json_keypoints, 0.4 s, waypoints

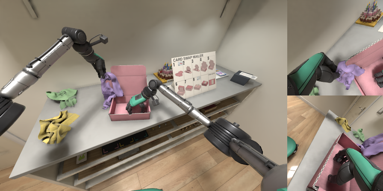R 531 -10 18, 2 1 -100, -1 100 1, 52, tips 15 14 125, 21 80 126, 4 81 125, -13 81 122, -28 83 109. L 661 164 210, -22 -13 -97, -98 5 21, 0, tips 14 -36 126, 20 -50 125, 4 -50 127, -12 -47 122, -28 -89 109. Base. Head -6 33. Camera 148 -9 491, 75 -8 -66, -10 -99 1
{"right": {"points": [529.4, -10.7, 137.8, 531.7, -45.8, 17.6, 531.1, 25.8, 18.0], "thumb": [14.8, 13.8, 124.8], "index": [21.1, 80.1, 126.0], "middle": [4.1, 80.6, 124.9], "ring": [-12.5, 80.9, 122.0], "little": [-27.8, 82.8, 109.1]}, "left": {"points": [686.7, 179.6, 326.3, 651.1, 164.2, 212.3, 670.7, 163.2, 208.1], "thumb": [14.2, -36.2, 125.6], "index": [19.7, -49.6, 125.3], "middle": [3.8, -50.0, 126.9], "ring": [-12.3, -47.4, 122.0], "little": [-27.9, -89.1, 109.0]}, "base": [0.0, 0.0, 0.000], "head": [-0.102, 0.579]}

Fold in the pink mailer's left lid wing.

{"right": {"points": [529.4, -12.2, 126.1, 530.8, -47.3, 6.2, 530.7, 22.7, 6.1], "thumb": [19.7, 15.2, 125.2], "index": [20.2, 79.1, 126.2], "middle": [4.1, 80.8, 125.0], "ring": [-12.5, 80.7, 122.0], "little": [-27.8, 82.9, 108.9]}, "left": {"points": [644.4, 174.9, 340.8, 626.4, 158.9, 222.8, 646.3, 158.4, 221.5], "thumb": [18.4, -69.2, 110.7], "index": [19.3, -32.5, 118.0], "middle": [5.1, -38.5, 121.3], "little": [-27.9, -87.1, 110.0]}, "head": [-0.099, 0.579]}
